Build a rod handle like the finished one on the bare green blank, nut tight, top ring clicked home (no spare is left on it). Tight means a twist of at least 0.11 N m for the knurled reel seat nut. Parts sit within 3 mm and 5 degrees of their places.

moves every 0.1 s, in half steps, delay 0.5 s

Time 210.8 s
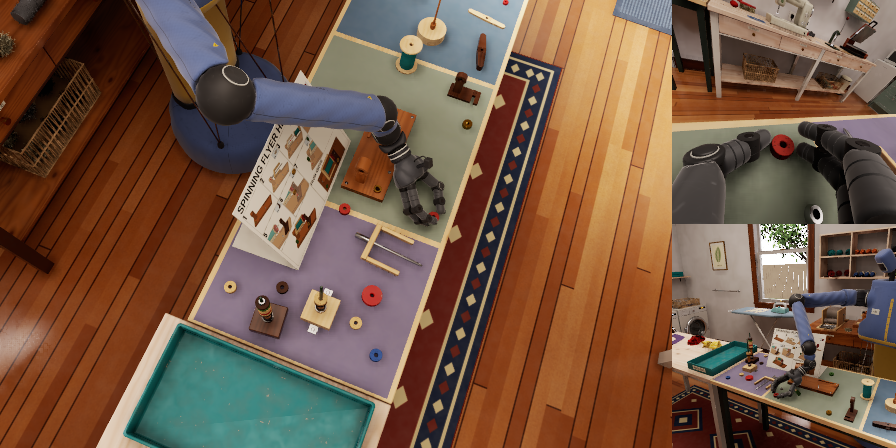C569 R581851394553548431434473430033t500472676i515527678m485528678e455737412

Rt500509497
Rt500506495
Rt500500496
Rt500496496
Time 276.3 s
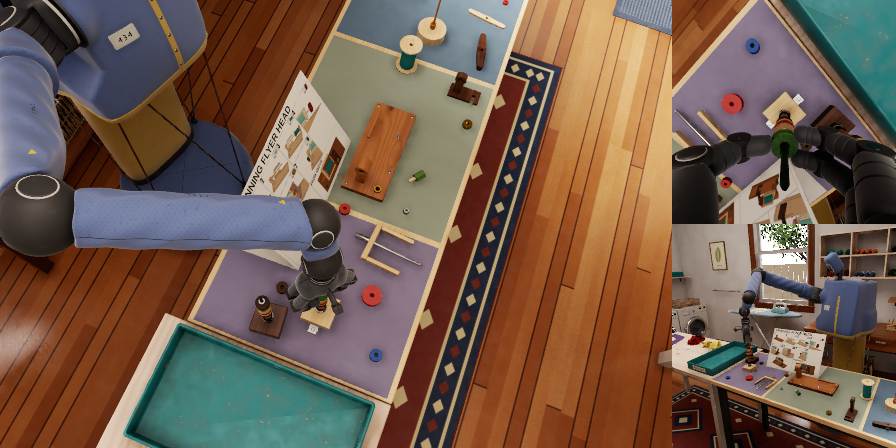C569 R504812326500600500408500462021t500476658i515520660m485519660e400691327

hold
hold
hold
hold
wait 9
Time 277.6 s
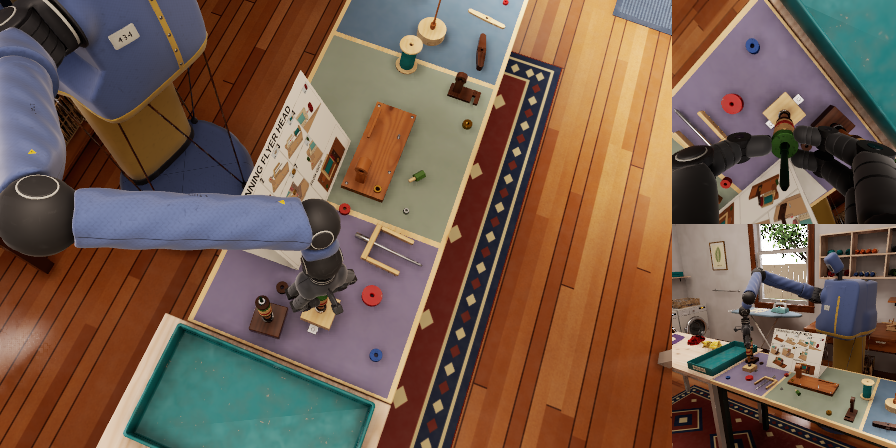C569 R504812326500600500408500462021t500476658i515520660m485519660e400691327

hold
hold
hold
hold
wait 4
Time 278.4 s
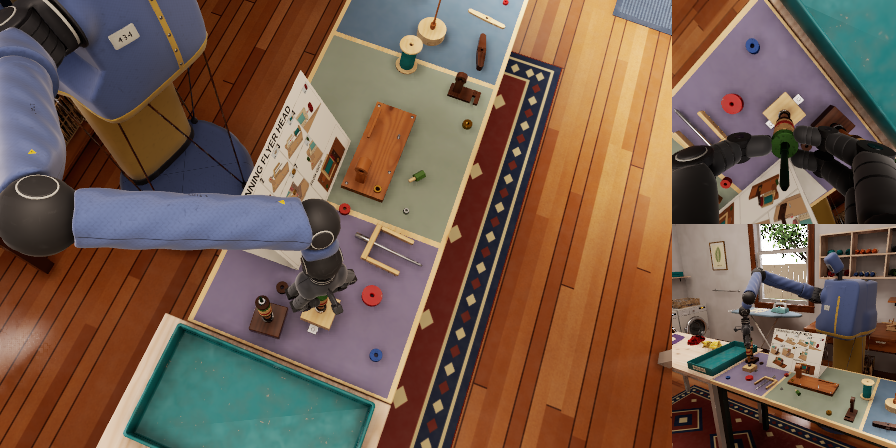C569 R504812326500600500408500462021t500476658i515520660m485519660e400691327

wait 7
Ri500493497m500495499
hold
hold
hold
hold
hold
hold
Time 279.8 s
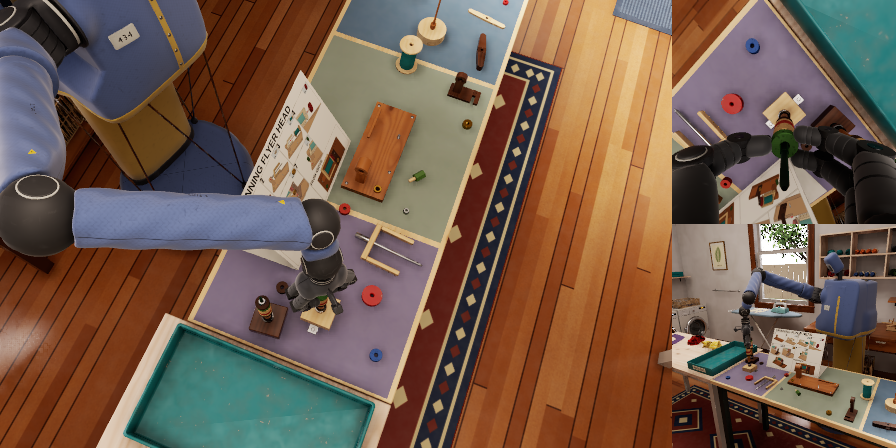C569 R504812326500600500408500462021t500476658i515520660m485519660e400691327

hold
R500496503
hold
R500498503
hold
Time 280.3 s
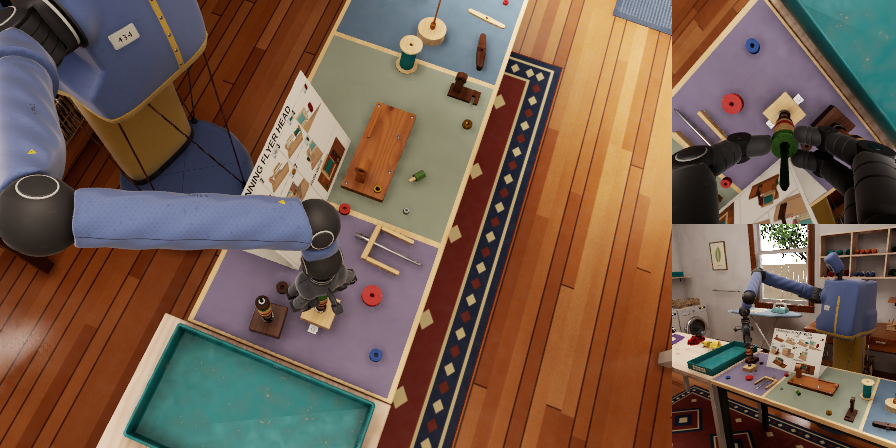C569 R504812326500600500408500462021t500476658i515520660m485519660e400691327

R500496503
hold
hold
hold
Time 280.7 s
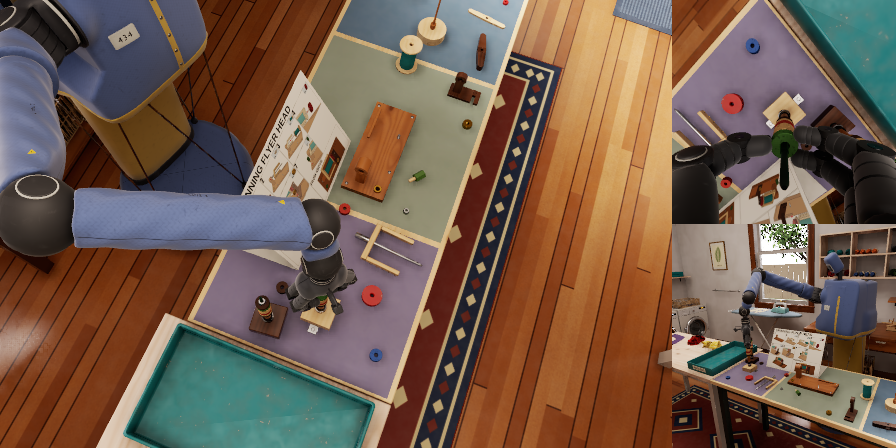C569 R504812326500600500408500462021t500476658i515520660m485519660e400691327

Rt500505498i500495497m500496498
Rt500502499i500498499m500499499
Rt500499500i500501500m500501500
Rt500498500i500502500m500502500
Rt500497500i500503500m500503500
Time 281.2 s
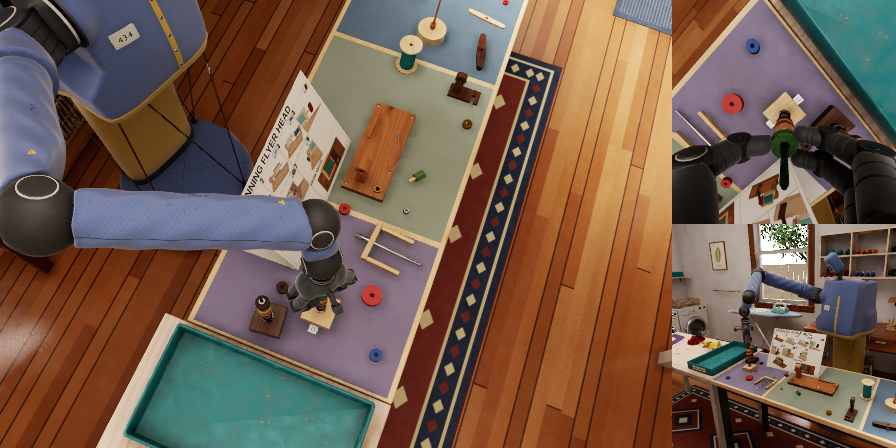C569 R504812326500600500408500462021t500476658i515520660m485519660e400691327

Rt500496500i500504500m500505500
Rt500489501i500512500m500513500
Rt500491500i500512500m500512500
hold
Rt500499499
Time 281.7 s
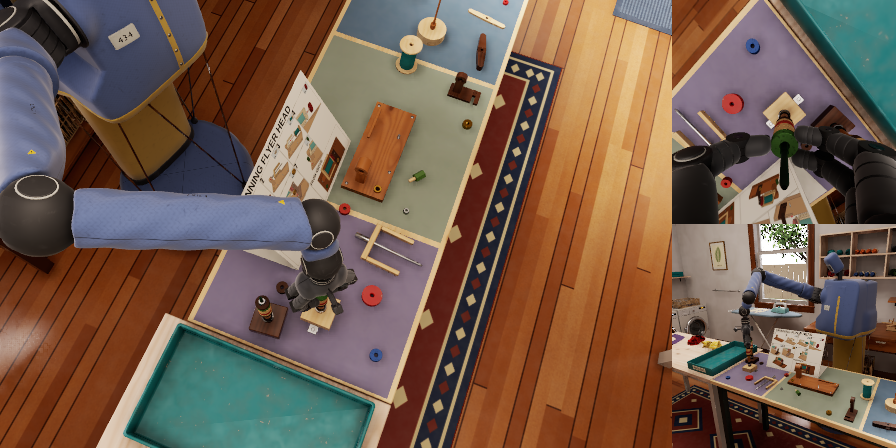C569 R504812326500600500408500462026t500473659i515522660m485521661e400691327

Ri500501500
hold
R500496503
R500484503
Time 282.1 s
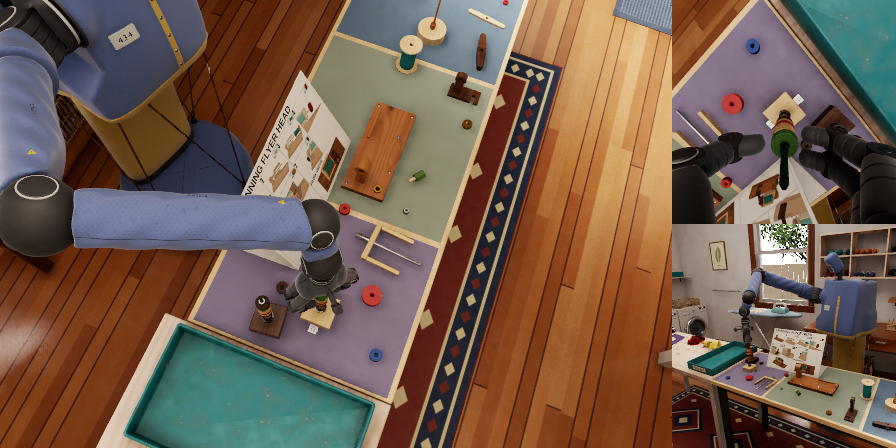C569 R504812326500600500408500462046t500464659i515533661m485533661e400691327

R500468503
R501444504
R497424507
R491412514
R484420526
R477478544500504500500
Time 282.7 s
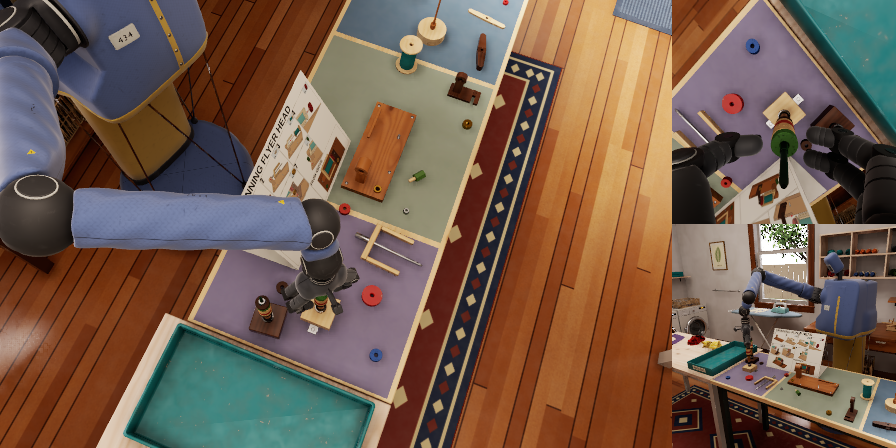C569 R504809326500600500408500462048t500464658i515535661m485535661e399689327

R472542557500508500500e489520485
R468580555501510502500e498538480
R469586549501510502500e497546475
R466592535500512500500e495554472
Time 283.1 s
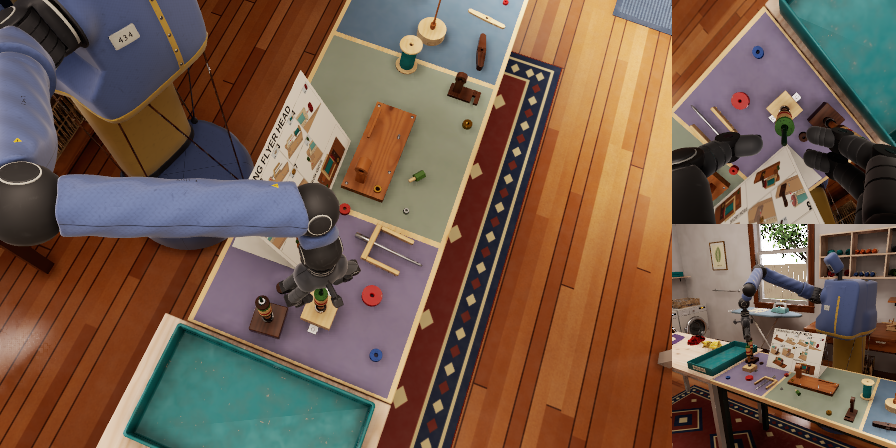C569 R503793329501600500408501462048t500464658i515535661m485535661e395681329

R464594521500514500500e488558469
R458596510502514499500e488564469
R458596503502514499500e483562470
R460594499500512500500
